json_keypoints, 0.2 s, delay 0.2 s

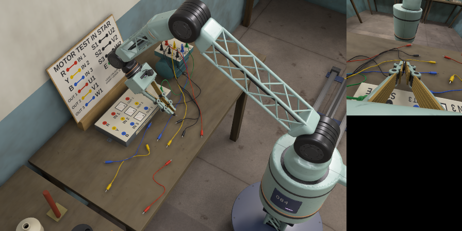R 74 -646 857, -6 74 -67, 100 7 0, 9. Base. Camera 1029 17 2281, -51 -35 -78, -55 83 -1
{"arm": {"points": [80.6, -734.4, 937.2, 59.2, -646.6, 856.8, 88.1, -644.5, 856.7]}, "base": [0.0, 0.0, 0.000]}

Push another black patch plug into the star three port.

{"arm": {"points": [46.3, -730.1, 1005.8, 50.3, -665.9, 904.0, 69.9, -670.3, 904.0]}, "base": [-0.1, 0.0, 0.000]}
